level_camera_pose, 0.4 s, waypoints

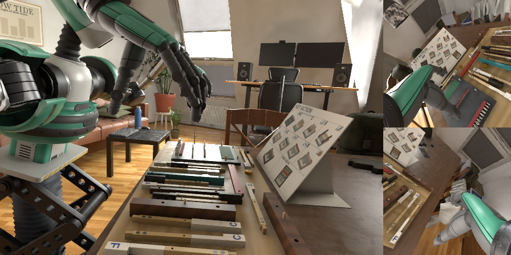R -50 48 354, 1 100 0, 100 -1 -6, 96, tips 15 -12 123, 21 106 124, 4 106 125, -13 107 122, -28 104 102. L 17 70 1040, 4 100 -8, -88 7 47, 96, tips 15 12 123, 23 -106 124, 6 -106 125, -10 -40 66, -21 -39 60. Base. Camera 352, 1 20 98, 100 -5 0
R487512338501600500600499494096t500500500i500500500m500500500r500500500l500500500 L504518510504600492412507547096t500500500i500500500m500500500r500500500l500500500 B500500500

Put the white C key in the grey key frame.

L506515502502600500413502550096
